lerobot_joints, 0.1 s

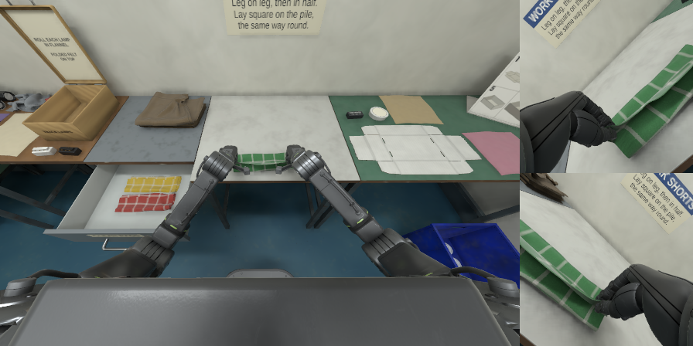R joints 21 24 -37 106 0 -67 41, 552 -118 839, 23 2 -97, 97 5 23, 0, tips 14 33 106, 20 43 106, 3 39 106, -10 38 102, -24 40 92. L joints 17 16 -32 106 -4 -69 34, 548 99 839, 23 -1 -97, -97 5 -23, 0, tips 13 -35 105, 17 -46 106, 4 -44 106, -10 -39 103, -23 -40 92. Torso joints 730. Base. Head 0 56. Camera 124 0 1388, 56 0 -83, 0 -100 0
{"right_j1.pos": 20.5, "right_j2.pos": 23.8, "right_j3.pos": -37.1, "right_j4.pos": 106.2, "right_j5.pos": 0.5, "right_j6.pos": -67.0, "right_j7.pos": 41.2, "right_grip.pos": 0, "right_thumb_x.pos": 14.1, "right_thumb_y.pos": 33.2, "right_thumb_z.pos": 105.6, "right_index_x.pos": 19.9, "right_index_y.pos": 43.4, "right_index_z.pos": 105.9, "right_middle_x.pos": 2.9, "right_middle_y.pos": 38.9, "right_middle_z.pos": 105.8, "right_ring_x.pos": -10.2, "right_ring_y.pos": 38.1, "right_ring_z.pos": 102.2, "right_little_x.pos": -23.5, "right_little_y.pos": 39.7, "right_little_z.pos": 92.1, "left_j1.pos": 16.9, "left_j2.pos": 15.6, "left_j3.pos": -31.9, "left_j4.pos": 105.8, "left_j5.pos": -4.5, "left_j6.pos": -68.6, "left_j7.pos": 34.2, "left_grip.pos": 0, "left_thumb_x.pos": 12.7, "left_thumb_y.pos": -34.6, "left_thumb_z.pos": 105.0, "left_index_x.pos": 17.3, "left_index_y.pos": -45.6, "left_index_z.pos": 106.3, "left_middle_x.pos": 4.1, "left_middle_y.pos": -44.2, "left_middle_z.pos": 105.8, "left_ring_x.pos": -10.2, "left_ring_y.pos": -38.6, "left_ring_z.pos": 102.5, "left_little_x.pos": -23.1, "left_little_y.pos": -39.6, "left_little_z.pos": 92.2, "t1.pos": 730.2, "forward.pos": 0.0, "left.pos": 0.0, "turn_left.pos": 0.0, "pan.pos": -0.1, "tilt.pos": 56.0}

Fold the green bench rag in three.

{"right_j1.pos": 28.4, "right_j2.pos": 20.8, "right_j3.pos": -36.7, "right_j4.pos": 97.4, "right_j5.pos": 11.2, "right_j6.pos": -74.4, "right_j7.pos": 35.7, "right_grip.pos": 0, "right_thumb_x.pos": 14.5, "right_thumb_y.pos": 52.3, "right_thumb_z.pos": 98.4, "right_index_x.pos": 17.0, "right_index_y.pos": 32.4, "right_index_z.pos": 101.9, "right_middle_x.pos": 3.9, "right_middle_y.pos": 33.7, "right_middle_z.pos": 103.0, "right_ring_x.pos": -10.2, "right_ring_y.pos": 38.8, "right_ring_z.pos": 102.2, "right_little_x.pos": -23.5, "right_little_y.pos": 40.2, "right_little_z.pos": 92.0, "left_j1.pos": 25.8, "left_j2.pos": 13.8, "left_j3.pos": -32.2, "left_j4.pos": 96.8, "left_j5.pos": 5.3, "left_j6.pos": -76.7, "left_j7.pos": 31.0, "left_grip.pos": 1, "left_thumb_x.pos": 14.8, "left_thumb_y.pos": -53.0, "left_thumb_z.pos": 97.6, "left_index_x.pos": 17.2, "left_index_y.pos": -33.5, "left_index_z.pos": 101.7, "left_middle_x.pos": 3.8, "left_middle_y.pos": -38.4, "left_middle_z.pos": 103.2, "left_ring_x.pos": -10.2, "left_ring_y.pos": -39.3, "left_ring_z.pos": 102.5, "left_little_x.pos": -23.1, "left_little_y.pos": -39.6, "left_little_z.pos": 92.2, "t1.pos": 730.0, "forward.pos": 0.1, "left.pos": 0.1, "turn_left.pos": 0.0, "pan.pos": -0.3, "tilt.pos": 56.0}
